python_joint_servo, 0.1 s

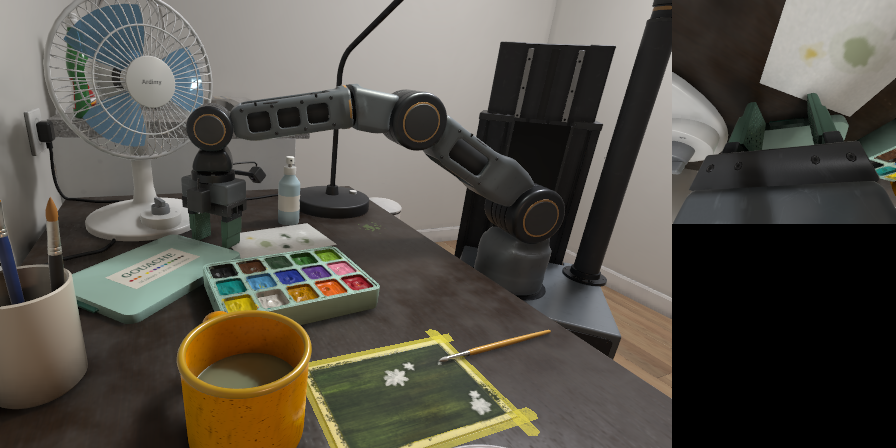R joints 55 51 49 0 79 -54, 403 -497 17, 0 0 -100, 3 100 0, 54. Torso joints 249. Camera 936 -61 298, -87 -34 -35, -39 92 7
arm.servo_j([0.967, 0.893, 0.863, 0.002, 1.386, -0.942])
arm.gripper.move(0.054)
torso.move(0.249)

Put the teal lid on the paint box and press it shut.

arm.servo_j([0.964, 0.900, 0.865, 0.001, 1.377, -0.939])
